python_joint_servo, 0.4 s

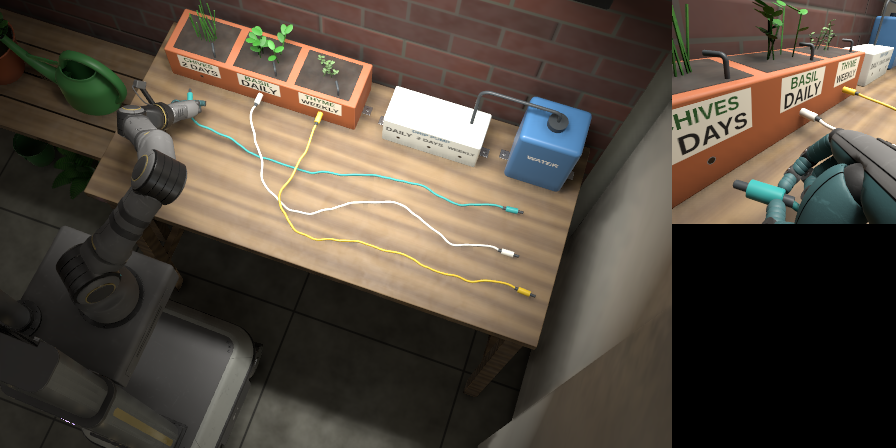R joints 35 52 58 114 60 -62 -6, 579 49 895, 59 26 -76, 38 -92 -3, 3, tips 15 27 90, 15 48 92, 6 38 53. Torso joints 546. Base. Camera -225 -666 2570, 35 15 -93, 36 -93 -1
arm.servo_j([0.616, 0.906, 1.018, 1.982, 1.041, -1.078, -0.098])
arm.gripper.move(0.003)
arm.move_thumb(0.015, 0.027, 0.090)
arm.move_index(0.015, 0.048, 0.092)
arm.move_middle(0.006, 0.038, 0.053)
torso.move(0.546)
base.move(0.000, 0.000, 0.000)

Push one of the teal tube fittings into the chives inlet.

arm.servo_j([0.344, 1.067, 0.950, 1.646, 1.231, -1.359, -0.069])
arm.gripper.move(0.000)
arm.move_thumb(0.017, 0.045, 0.081)
arm.move_index(0.019, 0.031, 0.081)
